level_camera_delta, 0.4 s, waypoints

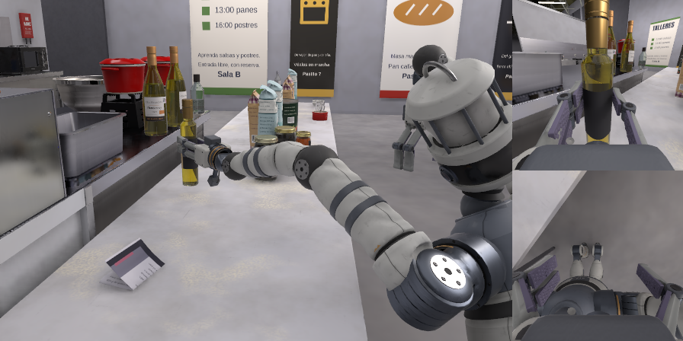R 376 264 967, 2 100 -3, 80 0 60, 120. L -182 269 1207, -59 -6 80, 81 0 59, 45. Camera 420, 0 28 96, 100 0 0

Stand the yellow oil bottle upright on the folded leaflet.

R500500500501500500500 L507490491499500500490
